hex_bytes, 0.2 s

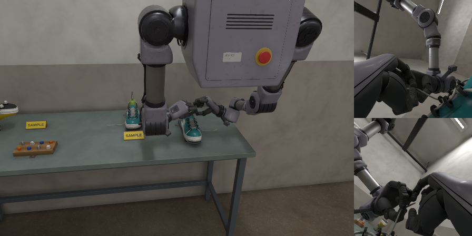R 94 532 1220, -97 24 -7, -24 -97 -10, 6, tips 15 32 108, 22 61 109, 5 43 73, -11 40 66, -27 38 59. L 106 544 1209, 75 28 60, -51 82 27, 0, tips 15 -39 109, 21 -50 110, 5 -45 66, -12 -41 59, -28 -40 53. Base. Camera 1496, 1 43 90, 100 -3 0

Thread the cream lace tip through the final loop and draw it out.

7FD8037DD800800800F02800800800800800800800800800800800800800800800800800800800800800FFF8008008008008008008008008008007F47F4800800800800800800
